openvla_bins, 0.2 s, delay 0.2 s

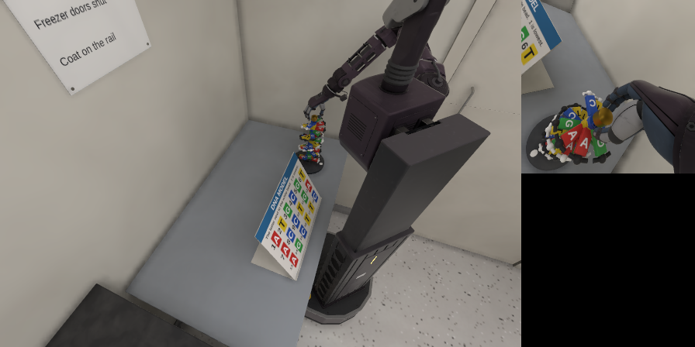R 247 -261 1117, 4 66 75, -100 9 -2, 36, tips 13 15 104, 20 64 105, 5 64 105, -9 34 56, -18 33 50. Base. Camera 1752, -5 -65 -76

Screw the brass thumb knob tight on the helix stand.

128 128 128 128 128 128 95 128 131 128 128 125 128 128 124 128 128 128 128 128 128 128 128 128 128
